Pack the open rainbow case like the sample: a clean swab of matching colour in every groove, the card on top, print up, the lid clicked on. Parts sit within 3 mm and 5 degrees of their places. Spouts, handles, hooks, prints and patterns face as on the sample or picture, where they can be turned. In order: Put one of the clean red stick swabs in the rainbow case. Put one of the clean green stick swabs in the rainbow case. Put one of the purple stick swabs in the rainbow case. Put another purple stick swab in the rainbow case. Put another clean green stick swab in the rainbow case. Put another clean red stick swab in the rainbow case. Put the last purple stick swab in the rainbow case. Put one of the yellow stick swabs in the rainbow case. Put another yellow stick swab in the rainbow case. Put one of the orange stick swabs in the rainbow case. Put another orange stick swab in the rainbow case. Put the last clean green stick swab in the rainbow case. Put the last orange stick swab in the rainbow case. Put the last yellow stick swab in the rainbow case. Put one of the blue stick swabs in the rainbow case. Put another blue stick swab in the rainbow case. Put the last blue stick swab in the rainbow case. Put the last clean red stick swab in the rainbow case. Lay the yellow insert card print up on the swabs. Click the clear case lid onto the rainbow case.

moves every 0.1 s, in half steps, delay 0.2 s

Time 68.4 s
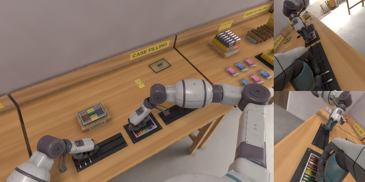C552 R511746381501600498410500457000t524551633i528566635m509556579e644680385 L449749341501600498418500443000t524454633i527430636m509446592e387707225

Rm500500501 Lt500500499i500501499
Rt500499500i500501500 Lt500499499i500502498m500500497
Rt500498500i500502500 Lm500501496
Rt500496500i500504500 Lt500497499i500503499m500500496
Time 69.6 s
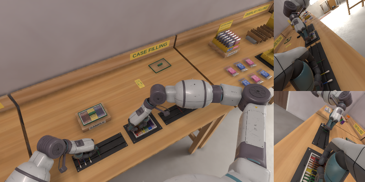C552 R511746381501600498409500458000t524544633i527573635m508554590e644680385 L449748341501600498418500443000t524450632i528435635m509446585e387707225

R554486530e544494477 L543486525
R574490540e555494470 L560490538
R588494547e568498461 L573494544
R596496551500498500500e566502459 L578496548
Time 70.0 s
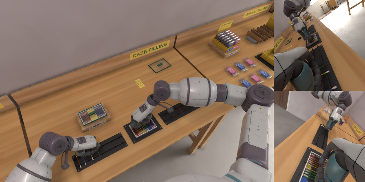C552 R517742384501600498409500458000t524544633i527573635m508554593e649679382 L453744344501600498418500443000t524450632i528435635m509446585e388706230

R597496553e562500458 L578494548
R597498553e558502459 L578498548
R596498551e551500461 L578498548
R597500551 L578500548
